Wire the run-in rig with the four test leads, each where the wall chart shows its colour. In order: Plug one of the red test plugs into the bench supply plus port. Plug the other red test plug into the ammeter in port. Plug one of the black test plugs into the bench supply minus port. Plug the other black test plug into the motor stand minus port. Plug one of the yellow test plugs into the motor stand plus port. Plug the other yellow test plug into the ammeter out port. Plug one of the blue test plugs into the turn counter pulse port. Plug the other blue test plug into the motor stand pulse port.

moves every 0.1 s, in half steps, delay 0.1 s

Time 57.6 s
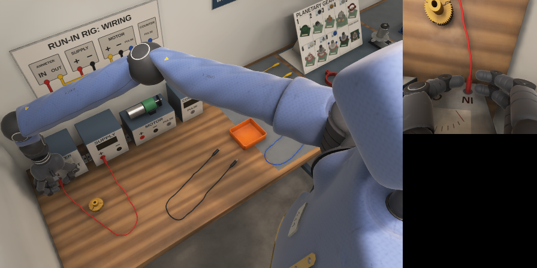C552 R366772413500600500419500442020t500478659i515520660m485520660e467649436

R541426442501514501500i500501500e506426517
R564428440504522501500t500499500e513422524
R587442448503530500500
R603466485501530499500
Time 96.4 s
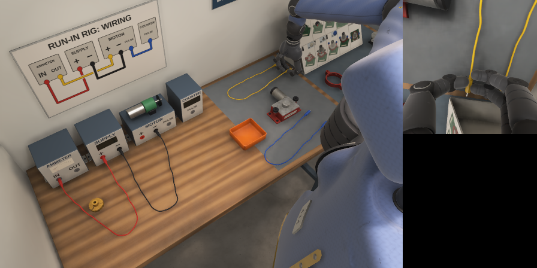C552 R604773564504600504437500577002t500487658i515511660m485512660e655642477

R406450453499476499500
R390472445499474499500e460500525
R386488444499474499500
R392492441499472499500
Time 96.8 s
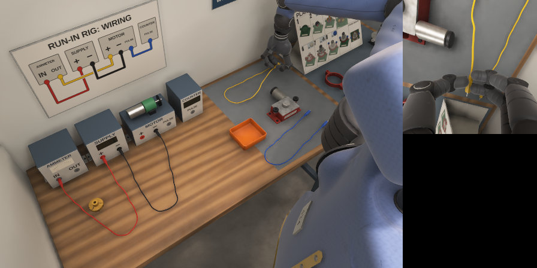C552 R585761555503600505425499566002t500487658i515511660m485511660e654641478

R392488436499472501500
R402484426499472501500
R410482417499472501500e467498515
R419480409499472501500e473502513
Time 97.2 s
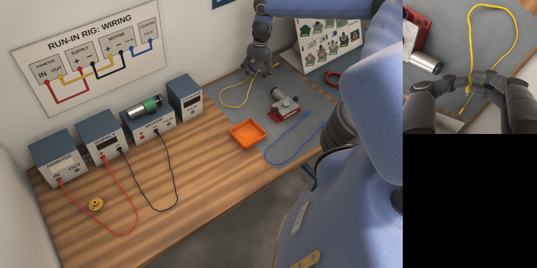C552 R561759542503600505413500549002t500487658i515511660m485511660e646639482

R423478402499472501500e473500513
R427480400497472500500e467496515
R426480402499472501500e463494517
R423484407499472501500e450494521
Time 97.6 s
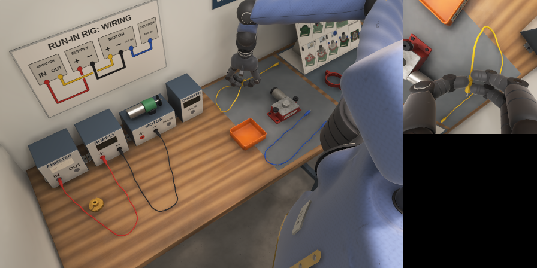C552 R543755522502600506404500529002t500487658i515511660m485511660e640639485

R416486412497472500500e433492526
R407490417499472499500
R402494423500472500500
R402496426499472501500
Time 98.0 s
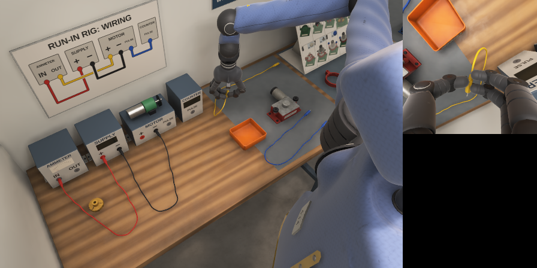C552 R524753503501600506400501507002t500487658i515511660m485511660e626637491

R402498426497472500500
R403498427499472501500e395488522
R400496427499472501500e392488516
R400498424499472501500e390490513
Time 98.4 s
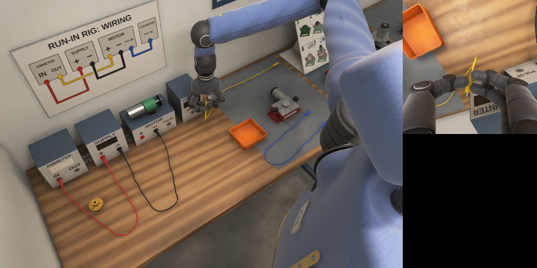C552 R502754488500600506401501486002t500487658i515511660m485511660e603635496

R406504421500472500500e387492505
R412508419500472500500e388492501
R414514413499472501500
R423524410499472501500
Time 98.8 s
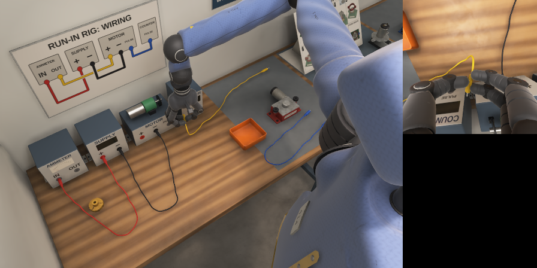C552 R480755471499600505406501465002t500487658i515511660m485511660e577632497

R426530408499472501500
R429534405499472501500e391510481
R434538413501474501500
R437542450500480503500
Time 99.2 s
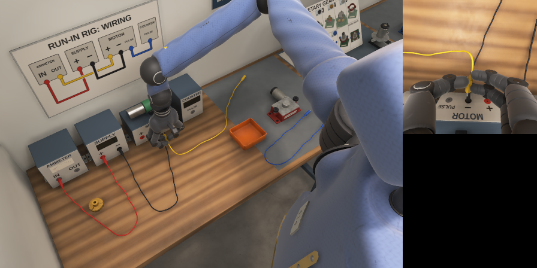C552 R463762451498600504416501446002t500487658i515511660m485511660e552634494

R443548494499486501500
R453542529
R463534548
R471516548
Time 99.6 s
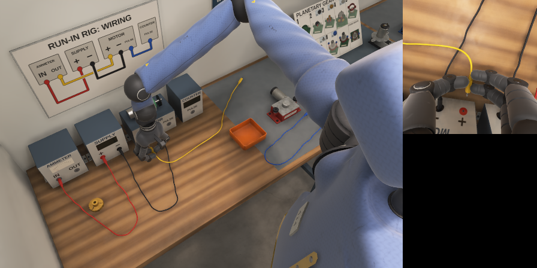C552 R450773448498600504422501437002t500487658i515511660m485511660e537639490

R480504537e496500499
R487498518
hold
R500496497501500501500
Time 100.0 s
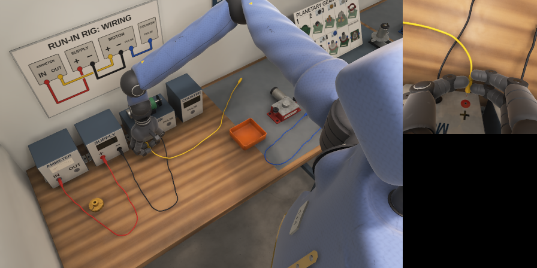C552 R445775456498600504422500437002t500487658i515511660m485511660e536639489

hold
hold
hold
hold
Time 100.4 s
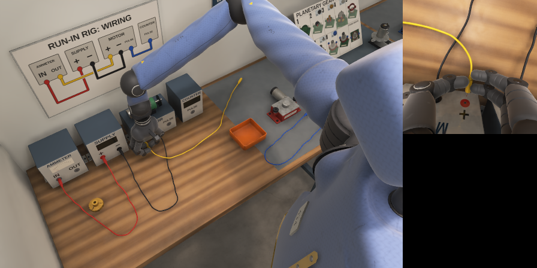C552 R445775456497600504422500437002t500487658i515511660m485511660e536639490

hold
R503496497
R504496499
hold
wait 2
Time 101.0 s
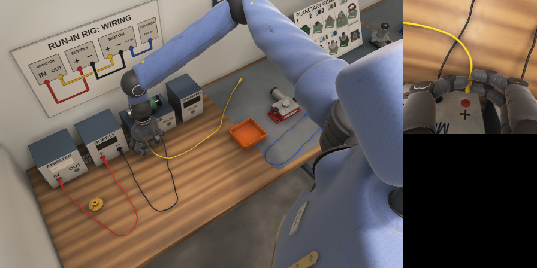C552 R445775456497600504422500437002t500487658i515511660m485511660e536639490

R500496500
R497496503
R496494507
R496494507
R496494507501502501500
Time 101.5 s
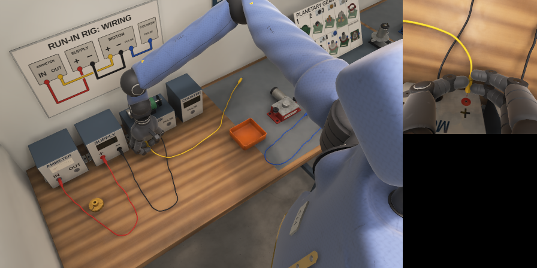C552 R444775457497600504422500437002t500487658i515511660m485511660e536639490

R496494504
R497496503
R497496503500500500500
R497496506
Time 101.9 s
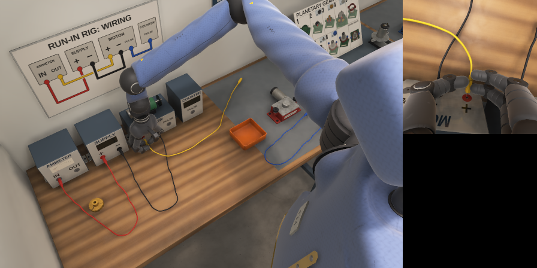C552 R443775459497600505422500438002t500487658i515511660m485511660e536639490

R496496507
R496498507
R496498507
R494496508
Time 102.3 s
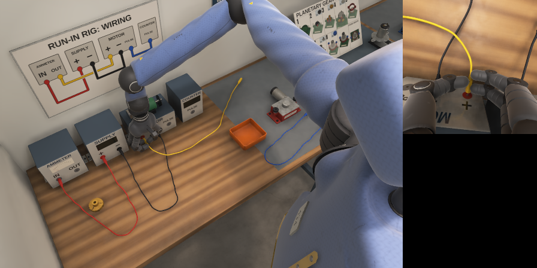C552 R442775461497600504422500438002t500487658i515511659m485512660e536639489

R494498511
R493498513
R491496514
R490496515
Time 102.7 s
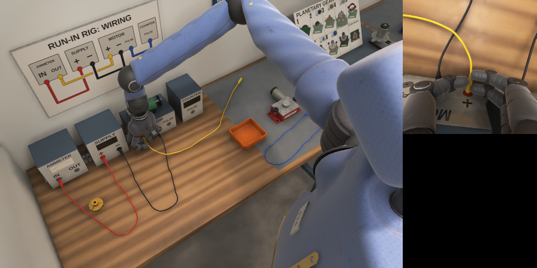C552 R441775462497600504422500437002t500487658i515511659m485512660e535639489

R491498514
R489498517
R487498521
R484498524
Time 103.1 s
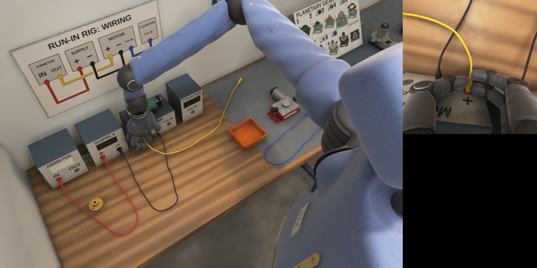C552 R441775463497600504422500437002t500486658i515511659m485511660e535639489

R484498527
R483498528
R501498499
hold
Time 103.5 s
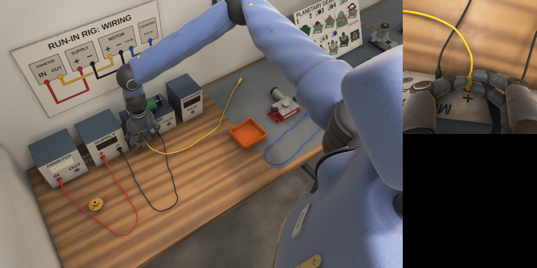C552 R440774464497600504422500437003t500486658i515512659m485511660e534640489

hold
hold
hold
hold
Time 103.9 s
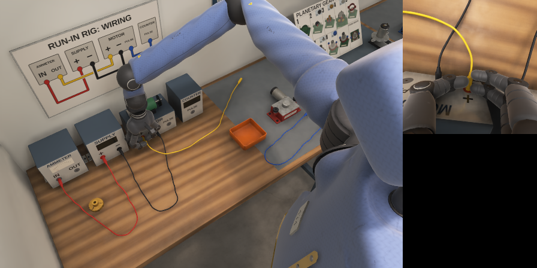C552 R440774464497600504422500438003t500486658i515511659m485511660e535639489

R503500497
R506500494
hold
hold
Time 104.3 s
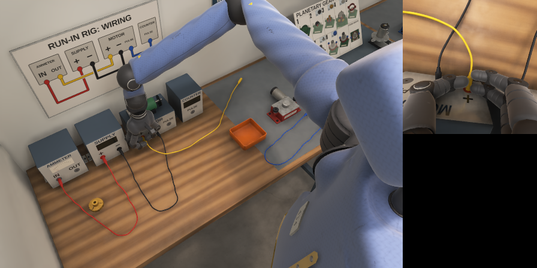C552 R440774464497600504422500438003t500486658i515511659m485511660e535640489

Rt500515490i500488494m500486493
R507498493t500506495i500496497m500495496
Rt500496499i500505500m500505499
Rt500492500i500509501m500509500
R506496492t500491502i500509502m500509501
R504490493t500495501i500506501
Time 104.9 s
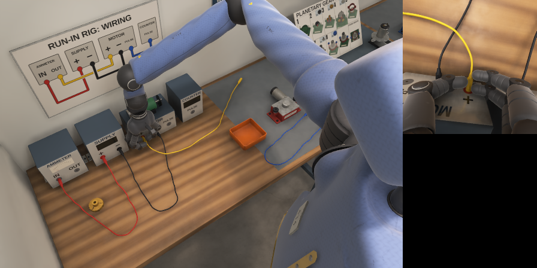C552 R441775463497600504422500438010t500483658i515515659m485515659e536640489

R506472489t500499500i500502500m500502500
R511452480500502500500
R526434461500506500500
R540426444499512499500t500499500i500501500e523470509
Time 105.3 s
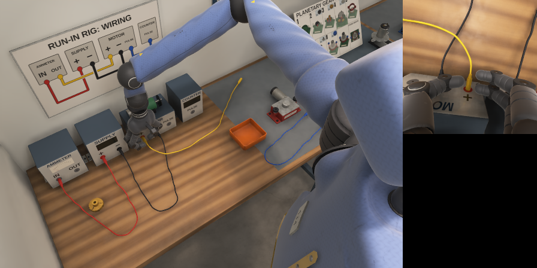C552 R442769461497600504421500438020t500478658i515520660m485521660e538638490

R566430441499518499500
R584442454499522499500
R599466495499522499500
R607486535500522497500e606500522
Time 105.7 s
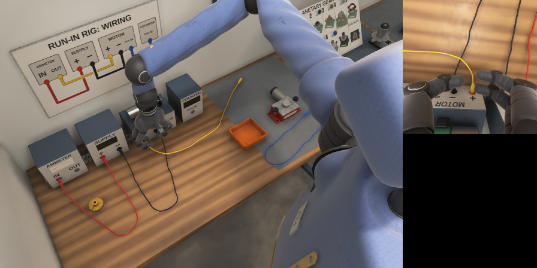C552 R455755450496600505414499448021t500478658i515521660m485521660e548632493

R610498555500522497500e617502519
R606498559499520499500e623506514
R606498559499520499500e627510509
R604496555499520499500e623508502
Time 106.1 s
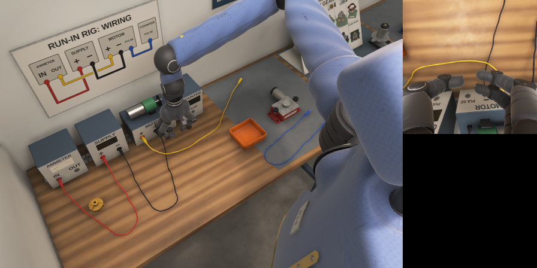C552 R478754461498600505407500463021t500477658i515521660m485521660e573633497

R604496557501520499500
R604498557501520499500
R604498557501520499500
R604498560501520499500
